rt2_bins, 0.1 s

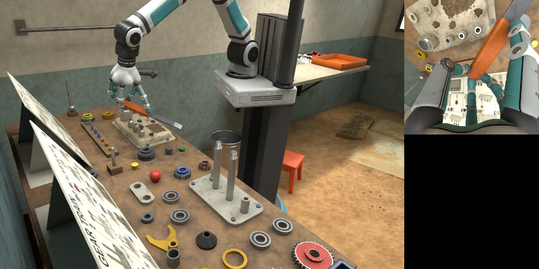R 600 203 184, 12 -18 -98, 78 62 -2, 21, tips 0 -16 143, 95 -31 143, 15 20 147, -8 11 143, -89 -29 145. Base. Camera 588 1258 572, -24 -86 -45, -97 25 4

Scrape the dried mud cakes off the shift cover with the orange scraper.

0 126 109 130 127 123 112 246 128 128 128 128 128 128 128 128 127 128 128 128 128 128 128 128 128 128
